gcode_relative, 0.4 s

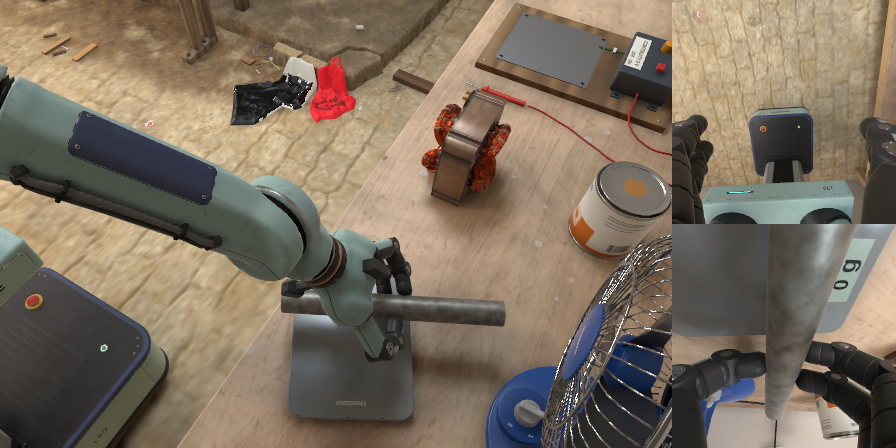R 353 -850 72, 35 -42 -84, 87 48 12, 27, tips 0 -26 158, 15 24 160, -15 22 160. L 530 -46 227, 0 0 -100, 0 -100 0, 152, tips 0 92 177, 15 -91 178, -15 -91 178. Camera 46 -936 734, 48 29 -83, 51 -86 0

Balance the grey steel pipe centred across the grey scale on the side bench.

T1 G91 G1 X-37.2 Y30.4 Z-8.4 A0.0 B-0.3 C2.2 S11.7
T1 M100 (index) 0.0 -1.4 -0.6
T1 M100 (middle) 0.0 -1.3 -0.4
T2 G91 G1 X0.0 Y0.3 Z0.0
